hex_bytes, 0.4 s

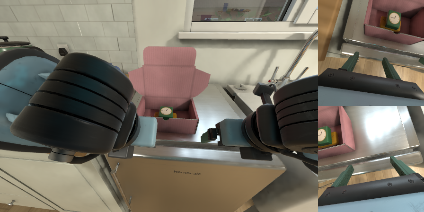R 184 255 202, 4 85 53, 100 0 -9, 107. L -55 238 196, 5 85 52, 99 0 -11, 68. Base. Camera 320, 0 57 82, 100 0 0

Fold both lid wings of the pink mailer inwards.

B4E8A5896ACC7F936F6BCB1D5E98DD51C809C8783A800800800
